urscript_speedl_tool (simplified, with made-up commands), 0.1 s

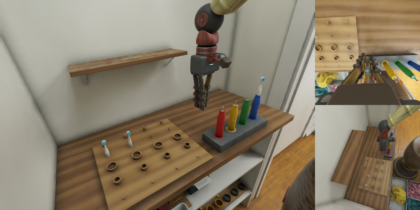R 149 277 514, -1 100 0, 87 1 50, 11. Base. Camera 432, -3 47 88, 100 7 0

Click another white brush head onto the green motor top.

speedl(in_tool([-0.088, 0.198, -0.091, 0.00, 0.00, 0.00]), a=5)
rq_move(255)
set_base([0.000, 0.000, 0.00])
